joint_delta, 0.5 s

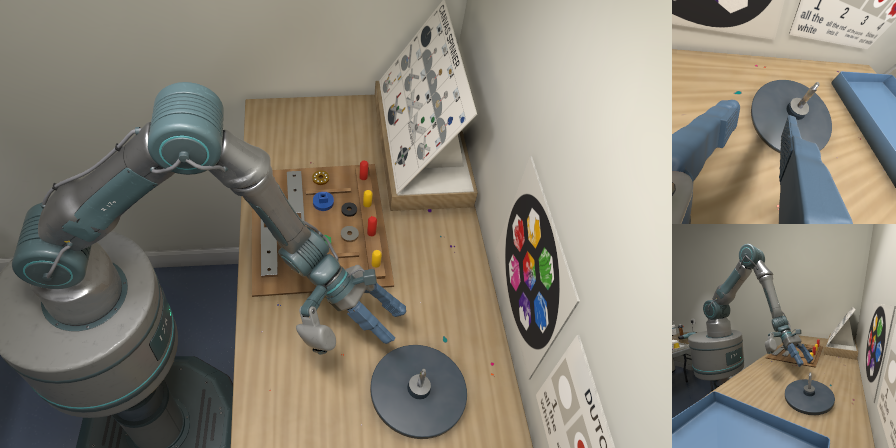R joints -3 40 120 -132 38 -25, 656 -76 100, 67 -42 -61, -46 -88 10, 54. Torso joints 263. Base. Camera 547 -657 1260, 0 60 -80, 100 0 0

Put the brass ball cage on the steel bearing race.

R356478567475525529500 B500500500
